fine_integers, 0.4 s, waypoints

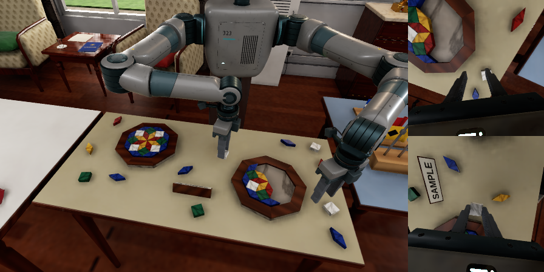R 529 -76 75, 0 -1 -100, -92 39 0, 34. L 708 232 69, 0 -1 -100, -38 92 0, 51. Base. Camera 1112 -145 695, -73 0 -68, -1 100 1
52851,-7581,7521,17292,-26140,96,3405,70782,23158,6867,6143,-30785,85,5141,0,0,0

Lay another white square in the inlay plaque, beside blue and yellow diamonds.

56287,3729,7137,16246,-26872,88,2415,71739,26486,6527,6556,-30717,80,5141,-9,5,-3
